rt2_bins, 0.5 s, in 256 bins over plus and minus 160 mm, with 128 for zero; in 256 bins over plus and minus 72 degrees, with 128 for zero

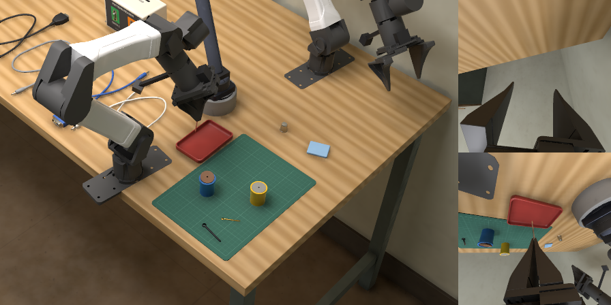R 82 -127 88, 41 37 -84, -65 76 2, 2. L 303 303 122, 70 -7 -71, 31 93 21, 75. Camera 1034 -907 1256, -51 47 -72, 65 76 5

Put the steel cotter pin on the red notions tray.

0 120 133 120 128 130 135 255 128 128 128 128 128 128 0
